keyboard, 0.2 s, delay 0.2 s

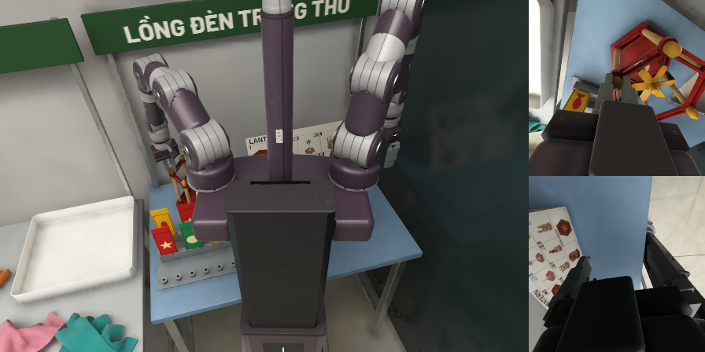R 333 761 886, 0 100 0, 34 0 -94, 94. L -412 946 1050, 1 100 0, 88 -1 47, 16. Base. Camera 1140, -3 69 72, 100 5 0

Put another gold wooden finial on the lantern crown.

L> f4 x16
